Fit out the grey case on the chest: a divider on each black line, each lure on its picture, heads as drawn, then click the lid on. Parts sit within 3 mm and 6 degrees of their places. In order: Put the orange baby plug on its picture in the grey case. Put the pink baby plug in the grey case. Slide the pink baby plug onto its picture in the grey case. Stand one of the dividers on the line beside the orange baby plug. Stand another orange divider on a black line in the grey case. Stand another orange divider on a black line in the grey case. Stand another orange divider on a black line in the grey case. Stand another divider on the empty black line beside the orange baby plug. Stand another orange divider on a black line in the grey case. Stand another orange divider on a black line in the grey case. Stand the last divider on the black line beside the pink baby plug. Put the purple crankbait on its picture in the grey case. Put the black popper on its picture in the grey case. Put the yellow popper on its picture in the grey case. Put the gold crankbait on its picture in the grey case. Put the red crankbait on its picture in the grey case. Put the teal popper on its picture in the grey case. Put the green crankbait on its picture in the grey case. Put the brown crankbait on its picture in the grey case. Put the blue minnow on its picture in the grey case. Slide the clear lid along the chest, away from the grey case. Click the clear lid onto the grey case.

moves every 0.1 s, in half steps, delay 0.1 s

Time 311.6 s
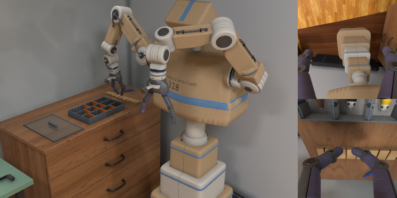C522 R454692759515598515430500572017t500483646i500517647e465574732 L504637552500600500424500565126t500575646i500426647e561564563

R535498605489536512500
R536502610490538514500
R538504613492536514500
R537506611495536515500e565560554
R535510605497536514500e566574553
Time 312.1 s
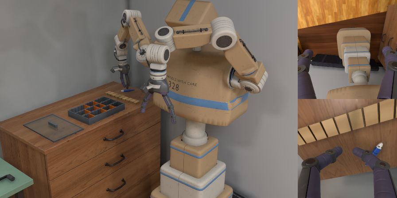C522 R463692789505600502458500591018t500483646i500517647e479585746 L504637552500600500424500565126t500575646i500426647e561564563

R533516595496532512500e548584543
R526518576499526510500e528578530
R519518552500518507500
R510512527502510503500
hold
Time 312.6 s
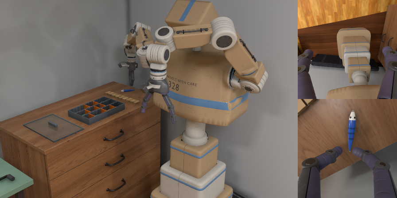C522 R469696806497600498478501598018t500483646i500517647e486603753 L504637552500600500424500565126t500575646i500426647e561564563

hold
R501500502
R501500502500500500500
hold
hold
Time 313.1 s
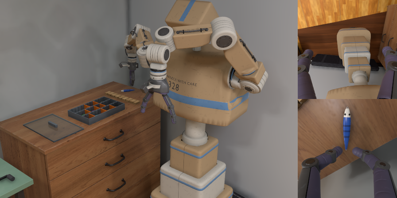C522 R469696807497600499479500598018t500483646i500517647e486603753 L504637552500600500424500565126t500575646i500426647e561564563

R503528498501500494500
R505550497504500488500e479544504
R503548498503500489500
R503534498501500494500
R503522498502500496500
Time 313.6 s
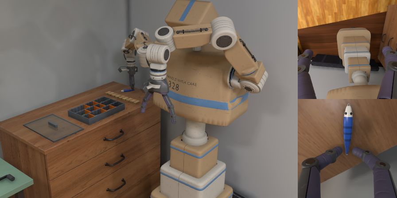C522 R469705806503600500479500598018t500483646i500517647e483612754 L504637552500600500424500565126t500575646i500426647e561564562

R502514499
hold
hold
Rt500506500i500494500
Re500508500
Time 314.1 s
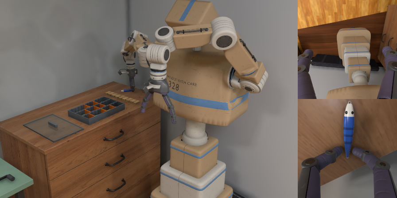C522 R469707806504600501479500598014t500485646i500515647e482613754 L504637552500600500424500565126t500575646i500426647e561564562

R502502499
R502502499t500506500i500494500
Rt500506500i500494500
Rt500502499i500497499
Rt500504497i500492496
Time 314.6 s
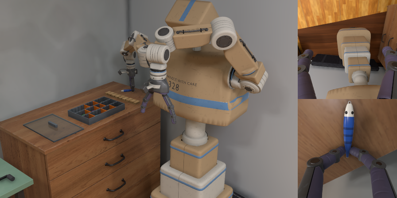C522 R469707806504600501479500598006t500489647i500512648e482613754 L504637552500600500424500565126t500575646i500426647e561564563

hold
Rt500507498i500491497
hold
R502500499
R502496499
R503486501
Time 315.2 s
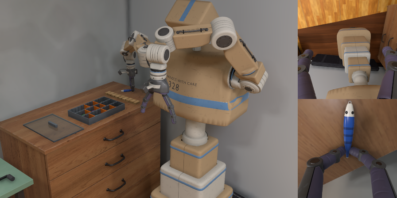C522 R469706806504600501479500598005t500490647i500511647e483613754 L504637552500600500424500565126t500575646i500426647e561564563

R501468502e503488501
R500454500e504480500
R502446499e503470498
R501442494
R486458478499496498500
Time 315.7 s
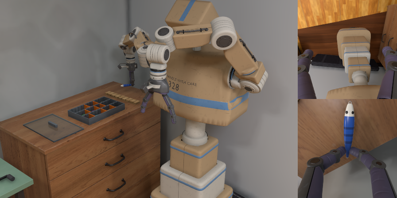C522 R469694806504600502479499598005t500490647i500511648e484606753 L504637552500600500424500565126t500575646i500426647e561564562

R470476460500490496500
R453486437500486493500
R441490421502484492500
R435492411504482491500
R431494409502482492500
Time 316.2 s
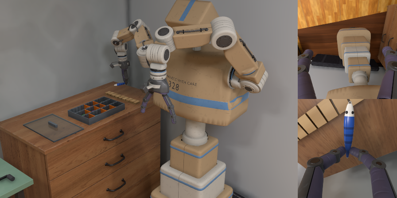C522 R455689789511599505466499594005t500490647i500511648e484596751 L504637552500600500424500565126t500575646i500426647e561564562

R430494407502482492500
R429496405504480491500e444482478
R429496405504480491500e434484473
R433498408504482491500e430494471
R433500408504482491500e423504468
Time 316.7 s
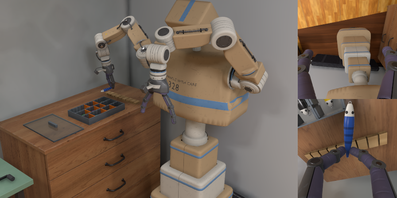C522 R436687763518598512449499586005t500490647i500511648e468592745 L504637552500600500424500565126t500575646i500426647e561564563

R430502407505480492500e419508461
R430504407505480492500e416504449
R430504407505480492500e413504437
R435504411505482492500e419508431
R438506416506482494500e426520431
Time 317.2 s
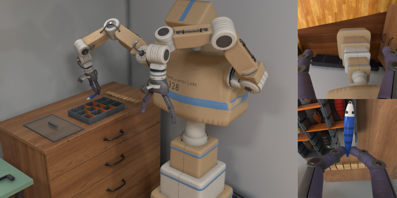C522 R416688738524595520434500575005t500490647i500511648e445594730 L504637552500600500424500565126t500575646i500426647e561564562

R448508429505484497500e442532445
R457508439505488497500e453536452
R461506449503490498500e457518442
R466508453502490496500e464496431
R470512455503490498500e468488426
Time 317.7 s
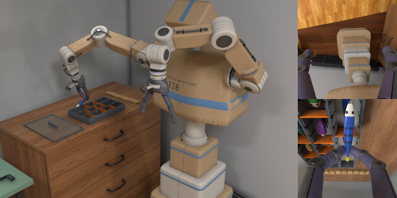C522 R403690721525593528425500566005t500490647i500511648e432599713 L504637552500600500424500565126t500575646i500426647e561564563

R480512468502494499500e479494447
R491506486
R501502497498498501500
hold
hold
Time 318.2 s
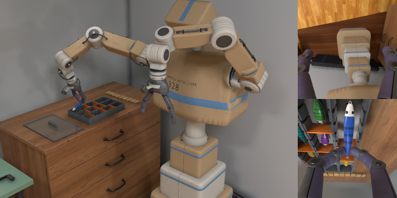C522 R401691718525592529424500565005t500490647i500511648e429599707 L504637552500600500424500565126t500575646i500426647e561564562

R504512502
R504532502500496500500
R502540503
R501536502498498501500
R503528501498498501500
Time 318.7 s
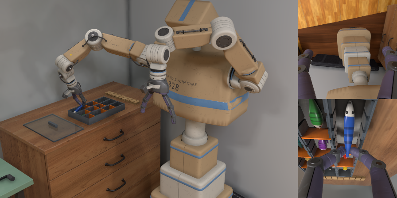C522 R401698718524592530422500563005t500490647i500511648e428602706 L504637552500600500424500565126t500575646i500426647e561564562

R502518499
R502508499
R502504499
R502504499
hold
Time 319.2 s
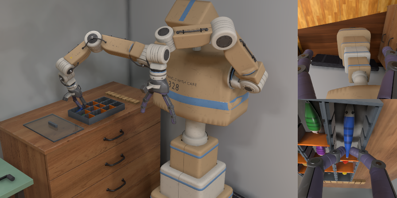C522 R401701718524592530422500563004t500490647i500511647e427604705 L504637552500600500424500565126t500575646i500426647e561564562

hold
Rt500504498i500494497
Rt500501499i500498499
Rt500499500i500502500
Rt500497500i500504501
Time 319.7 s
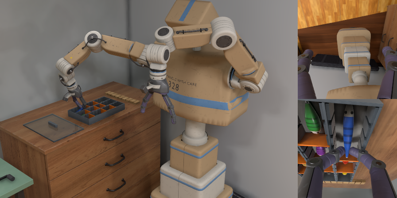C522 R401701718524592530422500563006t500487647i500510647e427604705 L504637552500600500424500565126t500575646i500426647e561564562

Rt500495499i500507500
hold
Rt500497499
Ri500508501
Ri500508502
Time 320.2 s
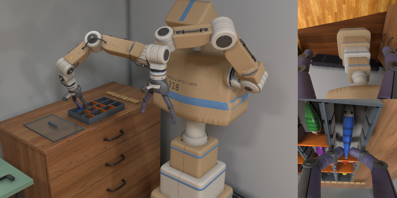C522 R401701718524592530422500563009t500486645i500511645e427604706 L504637552500600500424500565126t500575646i500426647e561564562

R503498501i500509502
R501492502i500506502
R501478502t500502500i500498500
R503466501t500504499i500494499
R504470500i500493498
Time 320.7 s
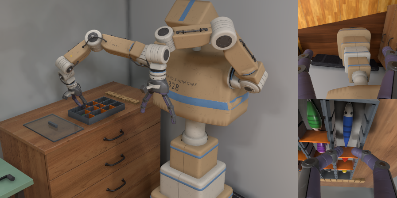C522 R401696718524593529422500563010t500486645i500513646e428601707 L503637552500600500424500565126t500575646i500426647e561564562

R504482500t500503499
Rt500498501i500504501
Ri500505502
hold
R503500501
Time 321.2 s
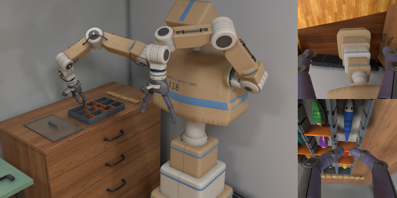C522 R401694718524593529422500563012t500486646i500514646e429600707 L504637552500600500424500565126t500575646i500426647e561564562

Rt500498501i500502501
Rt500484504i500516504
Rt500458504i500547503
Rt500432491i500568493
Rt500433481i500567483
Rt500454478i500544482
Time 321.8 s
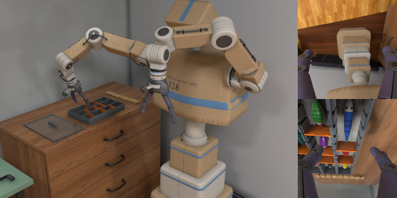C522 R401694718524593529422500563126t500413638i500583642e429600707 L504637552500600500424500565126t500575646i500426647e561564562

Ri500523487
Rt500491493i500514490
Rt500493494
hold
Rt500498497
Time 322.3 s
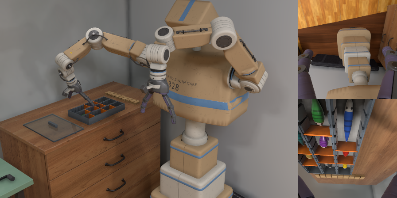C522 R401694718524593529422500563126t500399627i500602629e429600707 L504637552500600500424500565126t500575646i500426647e561564562

Rt500500499
R503498493499492503500
R502494477497478507500
R503492460494462509500
R505492445492446510500
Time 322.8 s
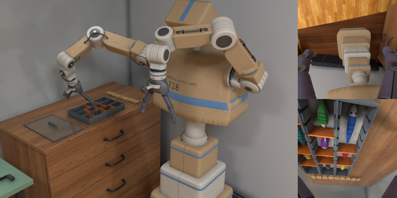C522 R401693714516594530413498549126t500399626i500602629e431598710 L504637552500600500424500565126t500575646i500426647e561564562

R505496433489434512500
R505498429484430512500
R504500427481428512500
R503504425480426510500e516492521
R503506425480428506500
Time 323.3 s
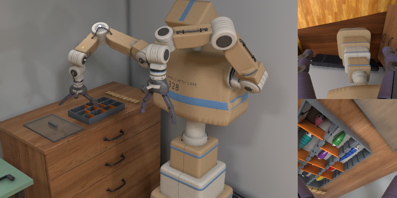C522 R400693694487598517402490485126t500399626i500602629e435595717 L504637552500600500424500565126t500575646i500426647e561564563

R502506428479430501500
R500510432479430501500
R499512434480434498500
R500512443483444496500
R500514458489458497500
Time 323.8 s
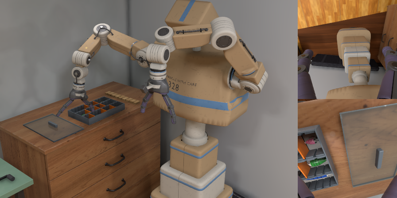C522 R400695675486599491428483433126t500399626i500602629e436598720 L504637552500600500424500565126t500575646i500426647e561564563

R500512474492472498500
R501508487
hold
R503500501
hold
